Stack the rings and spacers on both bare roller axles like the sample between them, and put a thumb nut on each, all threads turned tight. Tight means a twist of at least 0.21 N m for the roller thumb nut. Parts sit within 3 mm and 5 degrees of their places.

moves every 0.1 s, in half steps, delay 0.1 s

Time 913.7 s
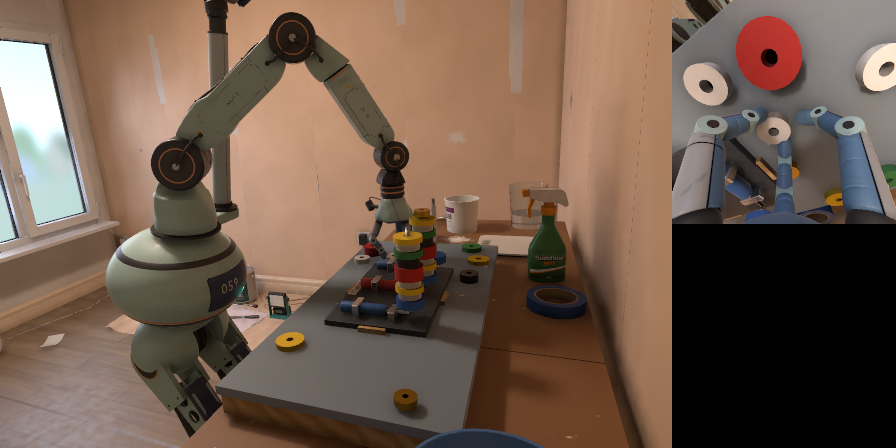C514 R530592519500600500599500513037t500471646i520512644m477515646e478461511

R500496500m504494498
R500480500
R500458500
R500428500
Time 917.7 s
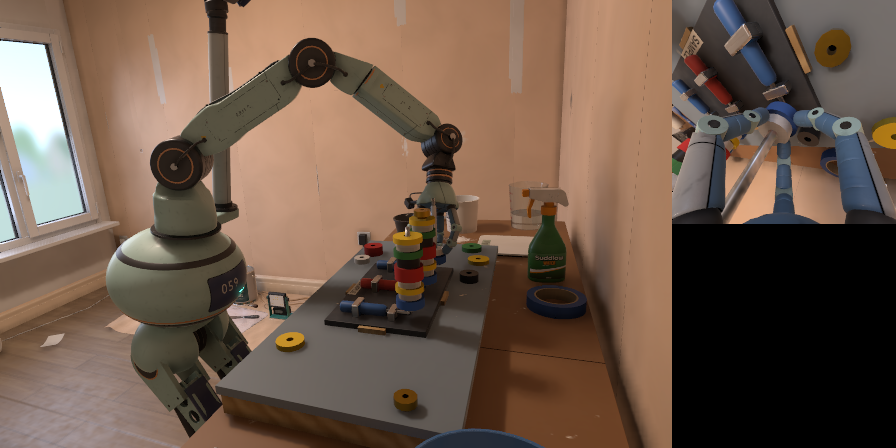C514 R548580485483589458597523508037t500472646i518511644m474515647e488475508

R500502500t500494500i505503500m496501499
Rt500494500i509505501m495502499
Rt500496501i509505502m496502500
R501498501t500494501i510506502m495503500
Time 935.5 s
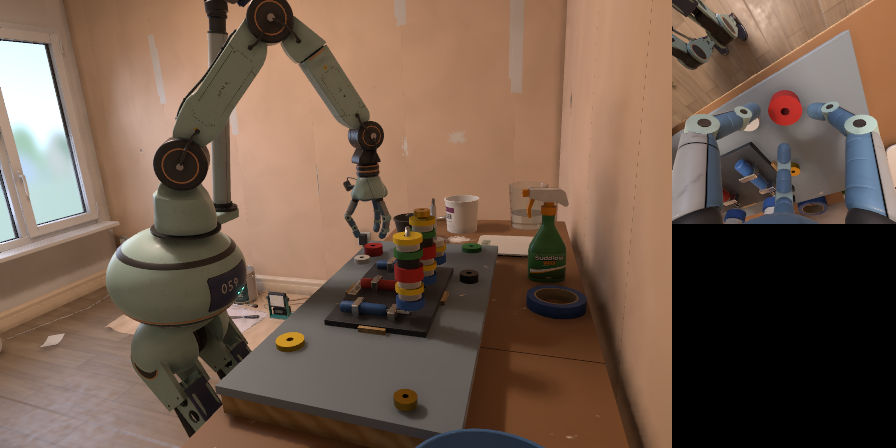C514 R517580532500600500599500513061t500462647i533519647m467519646e466450516

R503546500
R501532499t500506500i494497500m505497500
R499518499t500512500i489494500m510494500
R500508500t500511500m510494500
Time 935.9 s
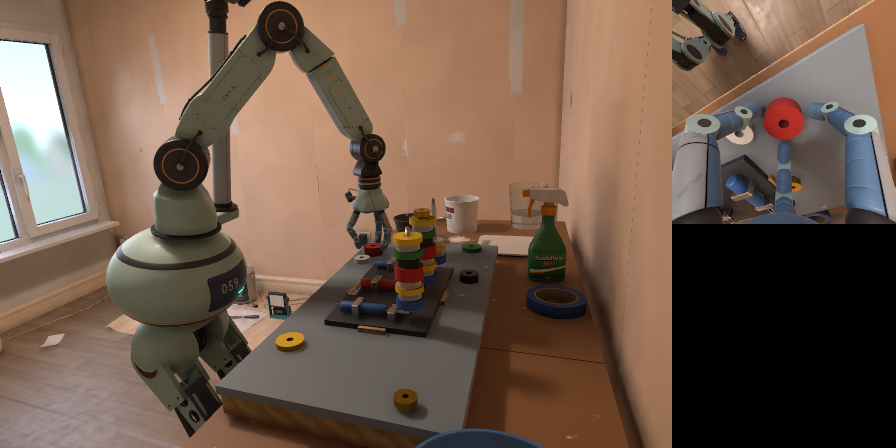C514 R517589532500600500599500513054t500465647i530518647m469518646e472455517

Rt500503499i495497498m504497499
Rt500505497i492495496m507496497
Rm508496497
Rt500506498
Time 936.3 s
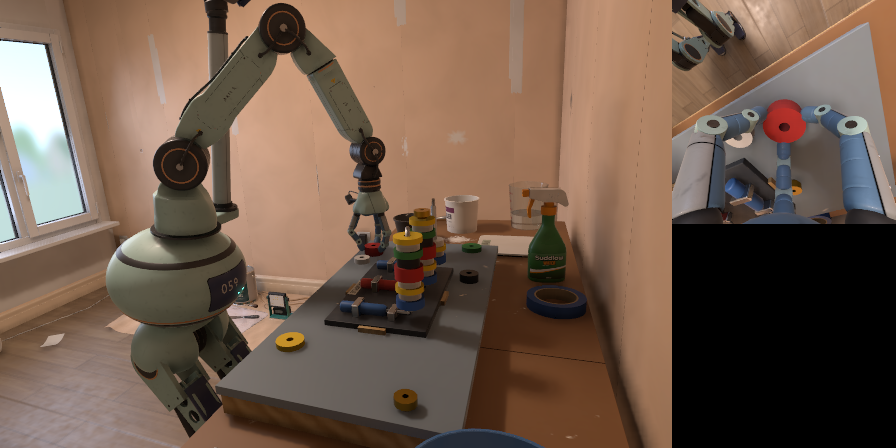C514 R517590532500600500599500513043t500470646i525515646m474515646e472455517

R500496500m507497498
R501480499
R504460493
R515440476
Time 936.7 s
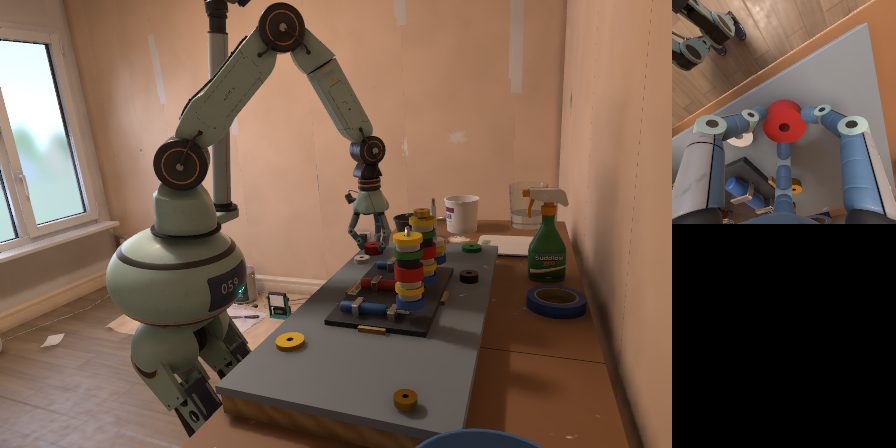C514 R517587532500600500599500513043t500471646i525515646m474515646e469453516

R526428456
R537426441
R540430433
R543430430
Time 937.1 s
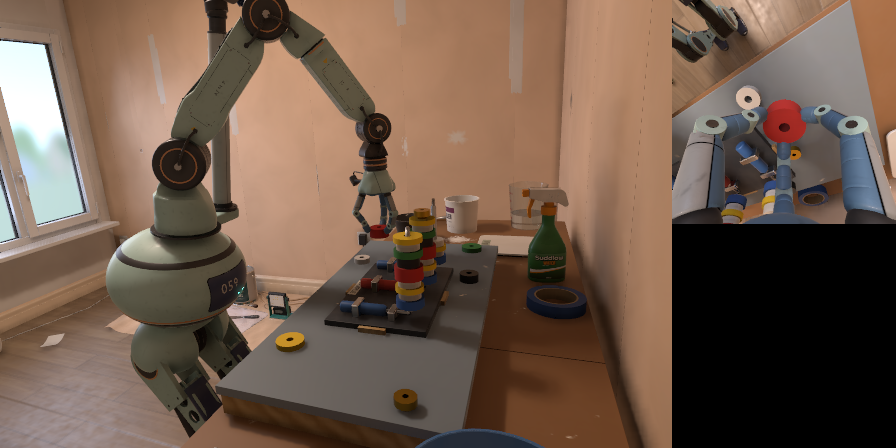C514 R523571521500600500599500513043t500471646i525515646m474515646e463447510

R543432430
R543432430
R544430429
R543430430
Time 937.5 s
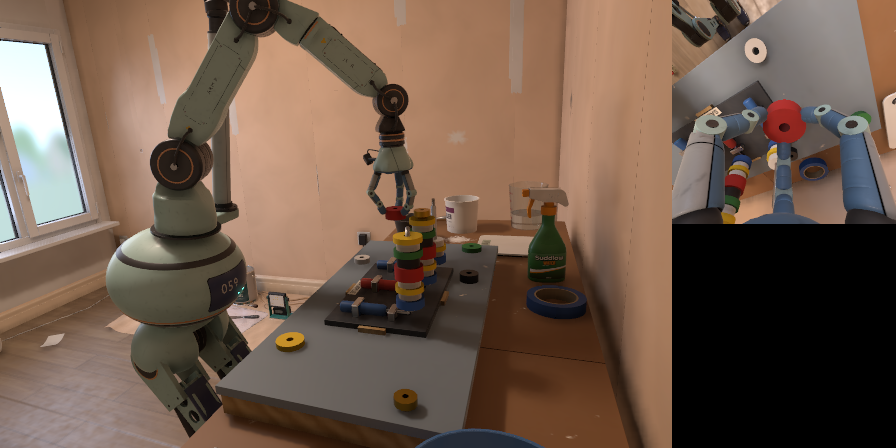C514 R531558508500600500599500513043t500471646i525515646m474515646e461446505

R543432430
R543432430
R544436431
R537454439
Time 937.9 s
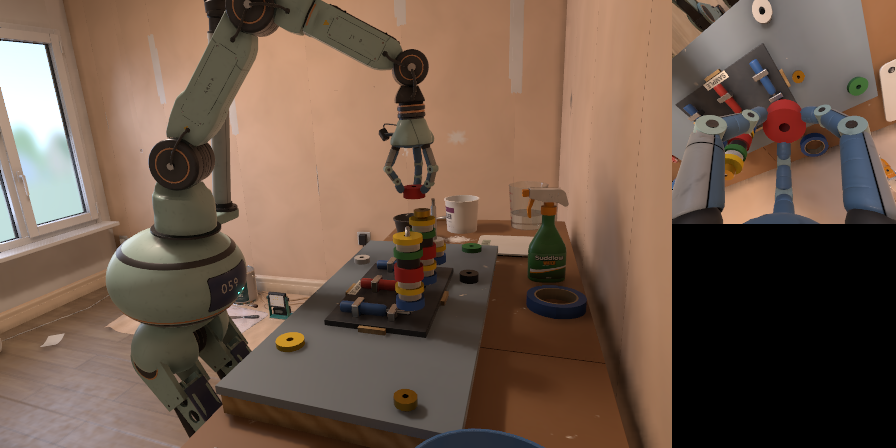C514 R541541491500600500599500513043t500471646i525515646m474515646e462447499

R530480451
R519508471
R507528490
R501522499
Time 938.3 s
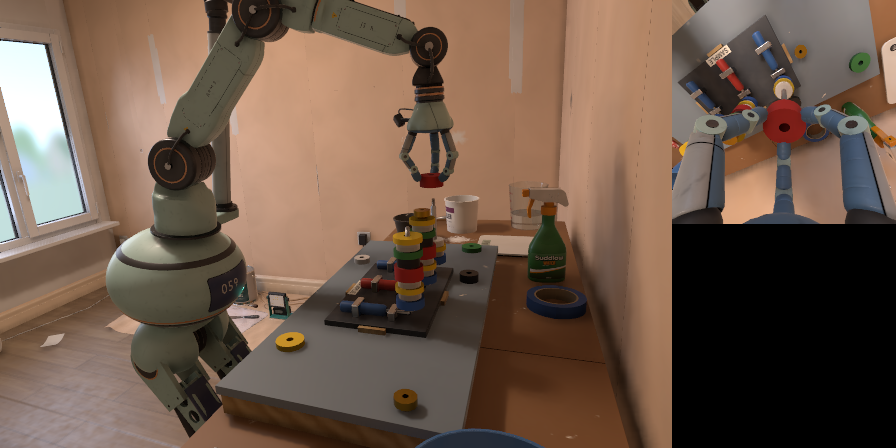C514 R547538482500600500599500513043t500471646i525515646m474515646e466451497

hold
hold
hold
R499514499
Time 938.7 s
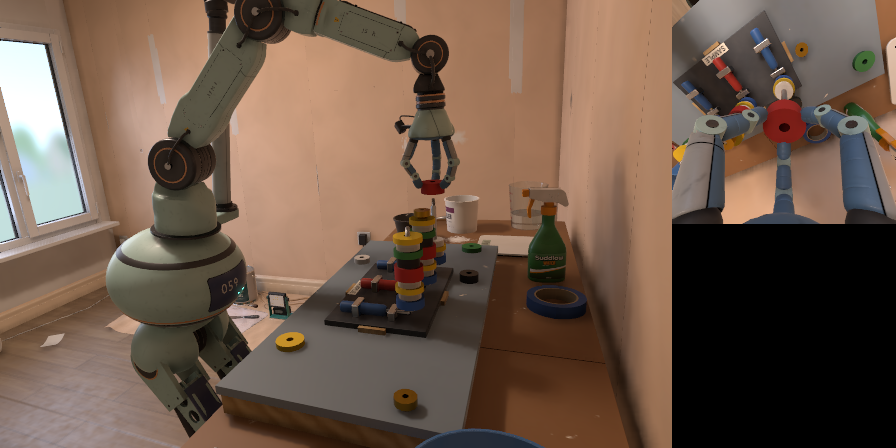C514 R547540482500600500599500513043t500471646i525515646m474515646e466451497

R499528499
R497538500
R499546501
R500566500
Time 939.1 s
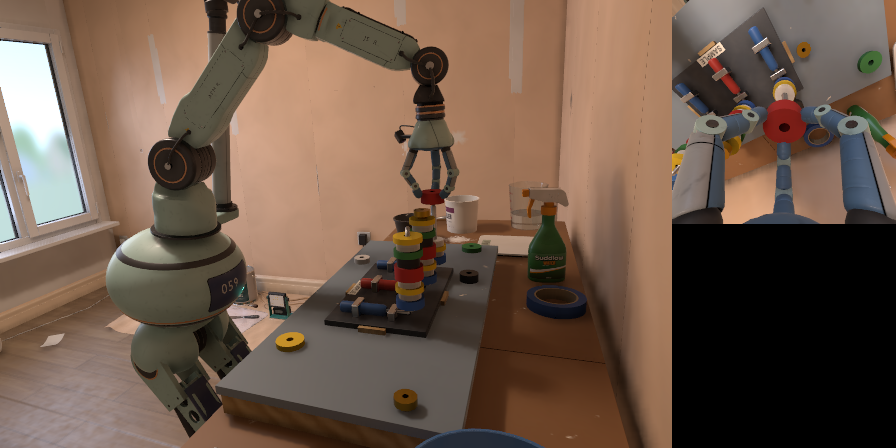C514 R547548482500600500599500513043t500471646i525515646m474515646e468453496

R500586500t500505499i493495498m508496497
R499582501
R497564500t500503499i495496498m506497498
R497536500t500501500i498499500m502499500
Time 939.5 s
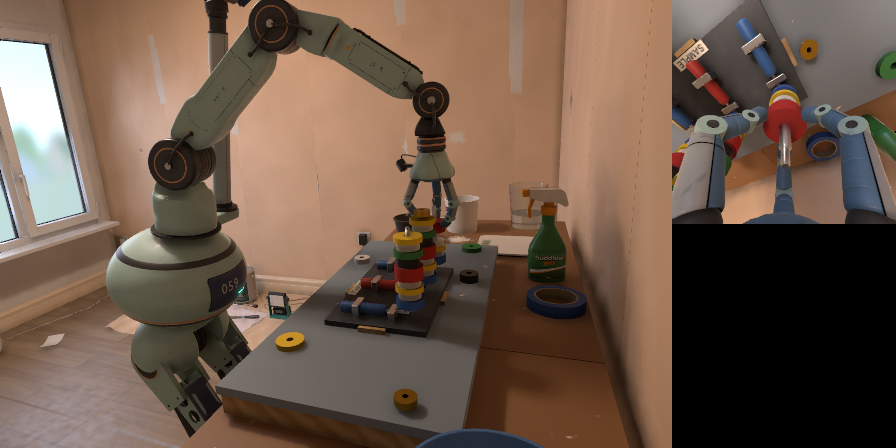C514 R547563482500600500599500513043t500471646i526515646m474515646e473457495

R497516500t500499500i501501500m499500500
Rt500497500i502502500m497501500
Rt500495500i504502500m496502500
Rt500494500i506503500m495503500
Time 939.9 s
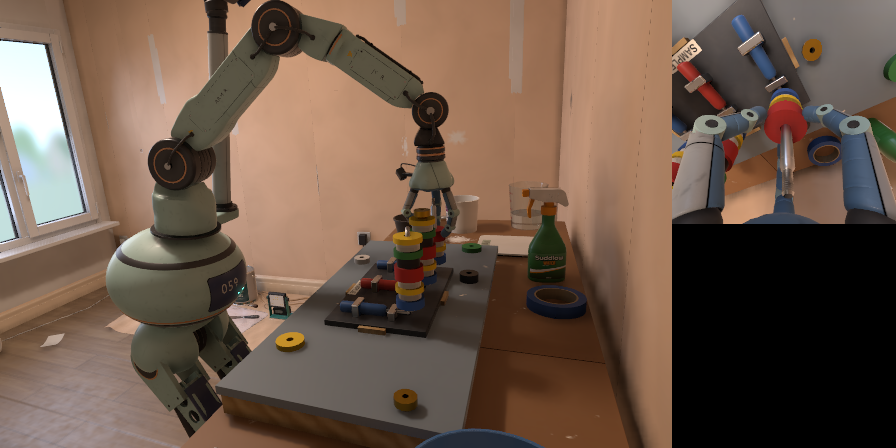C514 R546567482500600500599500513048t500469646i528517647m472516646e474459495

Ri504502500
Rt500497500
Ri501500500
R501490501500504500500
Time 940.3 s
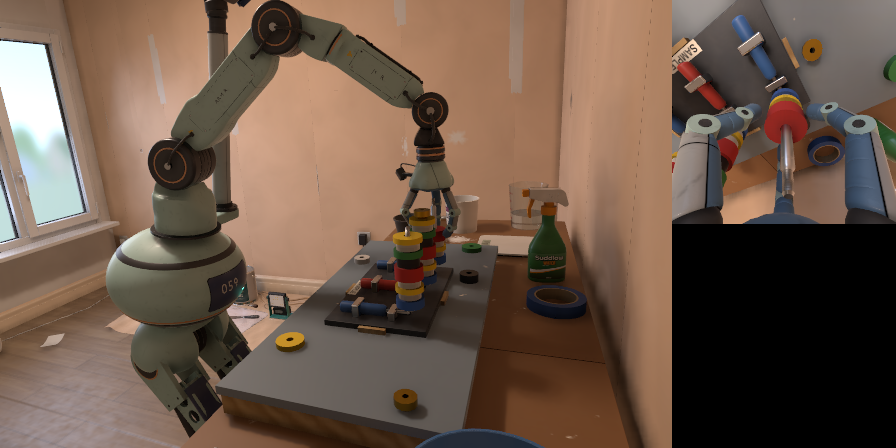C514 R546567482500600500599500513058t500463646i532519647m468519646e474459495

R501472501500510500500
R500446500500518500500t500501500i497498499m502498500
R500418500500528500500t500505499i493496498m507496498
R504408499500534500500t500501500i498499500m502499500
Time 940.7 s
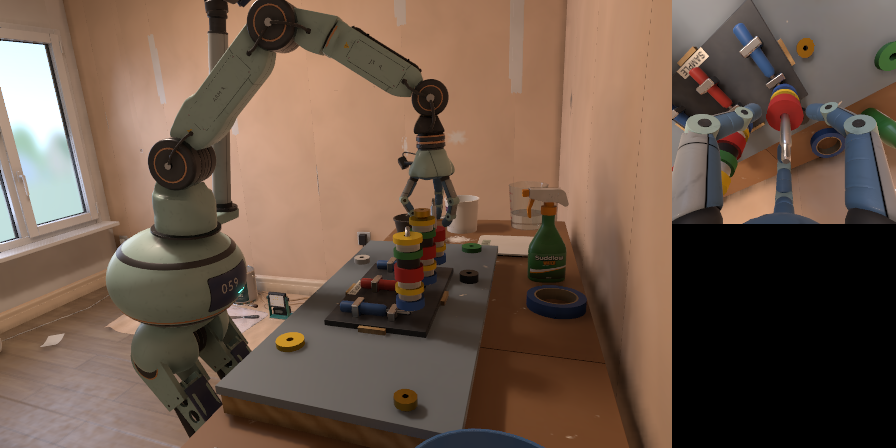C514 R547555482500600500600500499054t500464646i529517646m470517646e470455496

R510412496500534500500t500504499i495497499m505497499
R530434490501534501500t500499501i502501501m498501501
R556470482501536501500
R576504476500536500500
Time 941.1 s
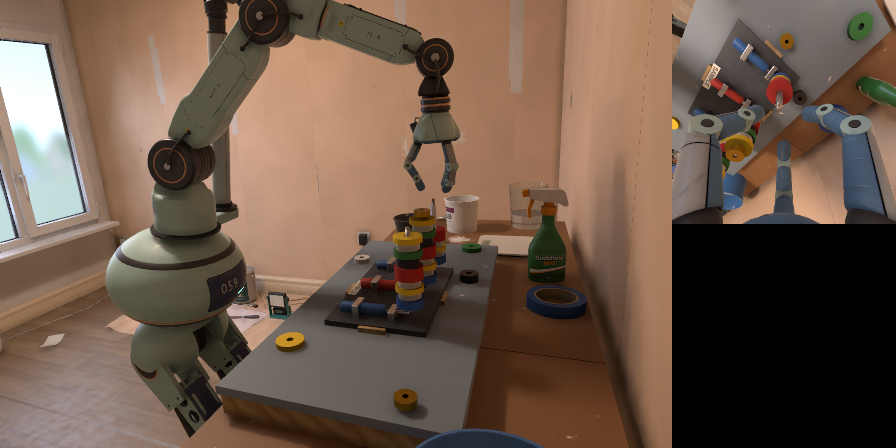C514 R551541480500600500597500477050t500466646i528516646m472516646e469453496

R582524473500534500500
R566544478500534500500
R539568485499536499500
R518586493499536499500
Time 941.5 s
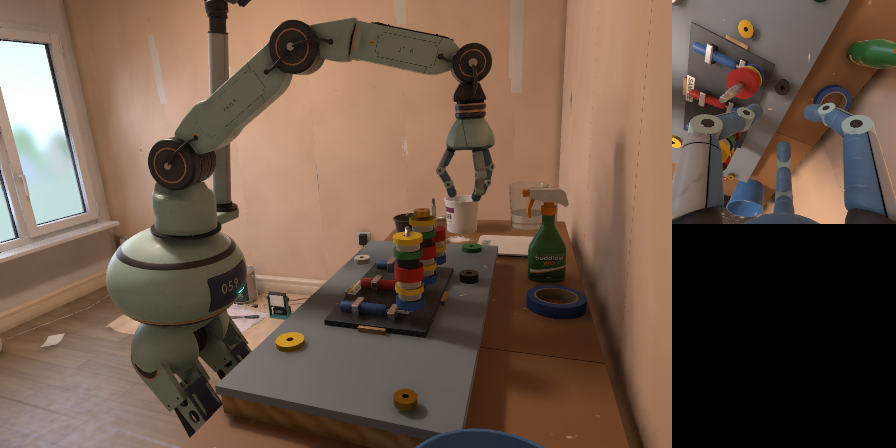C514 R566548475499600500587501452054t500465647i530517646m470517646e482469493

R506596497500534497500
R500600500500534497500
R499598501500534500500
R499588501500530500500
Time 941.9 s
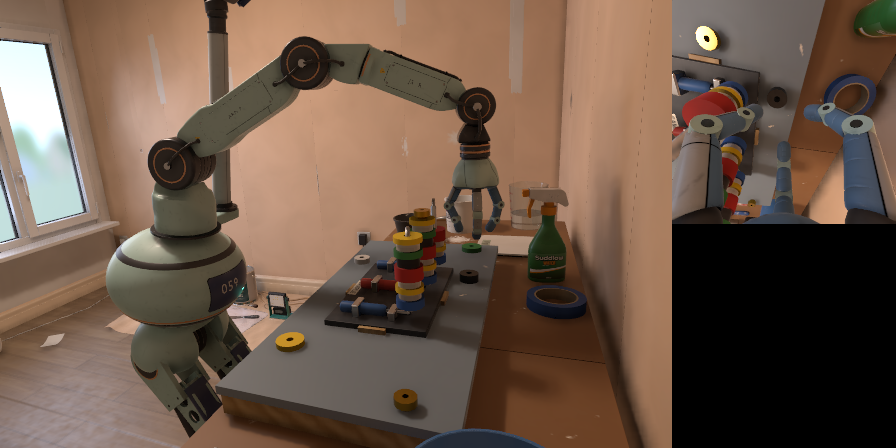C514 R567572475500600500569500428054t500465647i530517646m470517646e488479492

R500566500500522500500
R499538499499514499500
R500514500
hold
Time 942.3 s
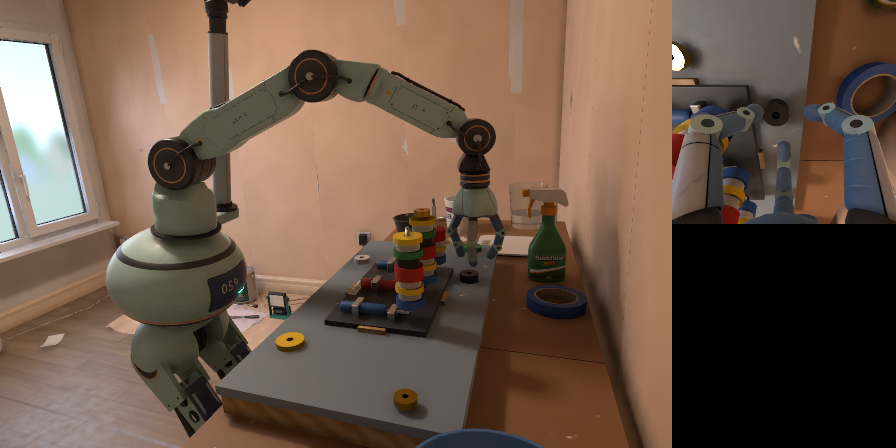C514 R568581475500600499560500420054t500465647i530517646m470517646e490483491

hold
R500500500
R500512500
R501534499
